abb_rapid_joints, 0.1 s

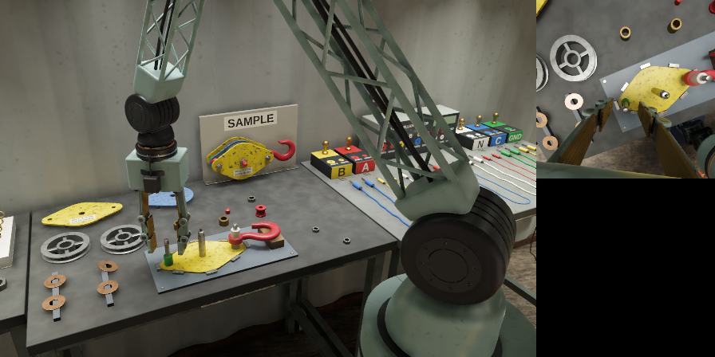R joints 58 35 122 0 23 62, 369 -540 78, 0 0 -100, -87 50 0, 62. Torso joints 146. Camera 520 376 694, -38 -82 -44, -91 42 1
MoveAbsJ [57.9,35.0,121.9,0.0,22.9,62.0], vmax, fine, tool0;
g_MoveTo 62.3;
Set_torso [146.5];

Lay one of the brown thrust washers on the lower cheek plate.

MoveAbsJ [57.3,32.1,120.3,0.0,27.6,62.6], vmax, fine, tool0;
